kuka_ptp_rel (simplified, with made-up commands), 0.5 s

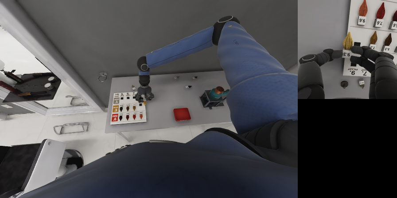R joints 86 26 -114 113 -65 -8 86, 575 -42 890, -10 5 -99, 2 100 5, 19, tips 0 -23 158, 15 19 160, -15 18 160. Torso joints 862. Base. Head -9 59. Camera 125 -15 1662, 51 -8 -86, -15 -99 0

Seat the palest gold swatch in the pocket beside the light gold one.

PTP_REL {A1 -2.67, A2 -3.95, A3 -0.66, A4 -2.60, A5 1.32, A6 -1.95, A7 0.23}
GRIP(4.5)
SET_torso({t1 -1.5})
